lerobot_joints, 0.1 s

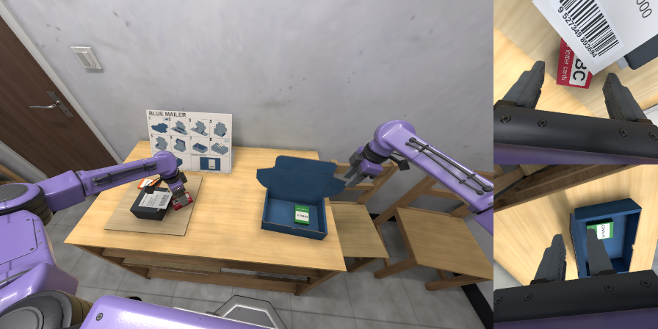R joints 87 54 93 84 -53 -104 -25, 570 -291 218, 0 14 -99, -100 3 0, 30. L joints 84 64 72 93 -72 -79 6, 499 361 65, 0 0 -100, 73 68 0, 79. Torso joints 799. Base. Head 9 48. Camera 128 13 733, 66 10 -74, 16 -99 0
{"right_j1.pos": 86.9, "right_j2.pos": 53.7, "right_j3.pos": 92.8, "right_j4.pos": 83.9, "right_j5.pos": -52.5, "right_j6.pos": -104.0, "right_j7.pos": -25.5, "right_grip.pos": 32, "left_j1.pos": 83.9, "left_j2.pos": 63.7, "left_j3.pos": 71.9, "left_j4.pos": 93.3, "left_j5.pos": -71.9, "left_j6.pos": -78.8, "left_j7.pos": 6.4, "left_grip.pos": 84, "t1.pos": 799.0, "forward.pos": 0.0, "left.pos": 0.0, "turn_left.pos": 0.0, "pan.pos": 9.0, "tilt.pos": 48.1}

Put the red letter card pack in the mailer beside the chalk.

{"right_j1.pos": 86.9, "right_j2.pos": 53.8, "right_j3.pos": 92.8, "right_j4.pos": 84.1, "right_j5.pos": -52.5, "right_j6.pos": -104.0, "right_j7.pos": -25.4, "right_grip.pos": 32, "left_j1.pos": 81.1, "left_j2.pos": 61.4, "left_j3.pos": 70.5, "left_j4.pos": 90.3, "left_j5.pos": -74.4, "left_j6.pos": -73.7, "left_j7.pos": 4.6, "left_grip.pos": 84, "t1.pos": 799.1, "forward.pos": -0.1, "left.pos": 0.0, "turn_left.pos": 0.0, "pan.pos": 9.0, "tilt.pos": 48.0}
